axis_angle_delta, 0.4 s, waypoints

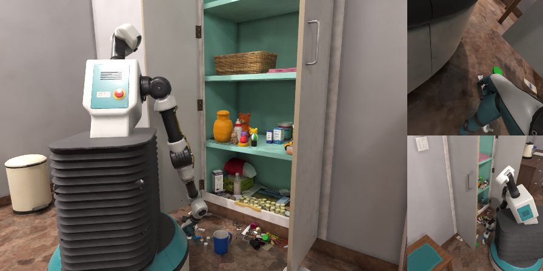R 254 -295 22, -15 -11 -98, 72 66 -19, 71, tips 15 -12 123, 15 106 123, 6 43 75, -10 40 66, -22 39 60. Camera -1030 -253 860, 98 -10 -19, -11 -99 -2

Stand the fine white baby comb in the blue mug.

position: 2.4 0.0 0.0; rotation: -0.61 -0.68 -0.42 3.9; gripper: 7.2; index: -0.1 0.0 0.0; middle: 0.0 0.0 0.0; ring: 0.0 0.0 0.0; little: 0.0 0.0 0.0
